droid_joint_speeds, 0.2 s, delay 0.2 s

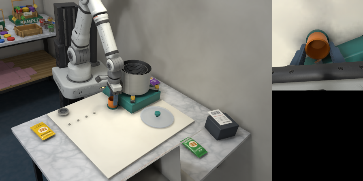R joints -10 13 133 0 34 -73, 417 65 55, 0 0 -100, -99 12 0, 51. Torso joints 415. Base. Camera 1428 -464 872, -70 46 -55, 50 86 9

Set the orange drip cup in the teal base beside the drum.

[0.00, 0.00, 0.00, 0.00, -0.01, 0.00, 0.36, 0.000, 0.000, 0.000, 0.00]
